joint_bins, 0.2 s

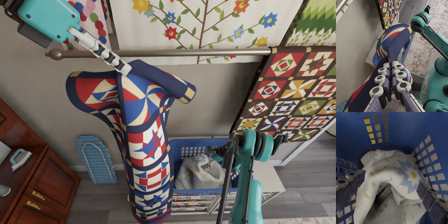R joints 23 76 163 30 93 93, 567 -266 294, 15 48 -87, 91 -40 -7, 100. L joints 10 -9 41 36 79 110, 359 86 1134, 28 -53 -80, -84 -54 6, 2. Torso joints 523. Head -2 46. Camera 56 -4 1306, 69 -2 -72, -3 -100 0

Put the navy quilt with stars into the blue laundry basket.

128 104 119 128 128 128 238 99 133 134 121 103 152 0 128 128 128
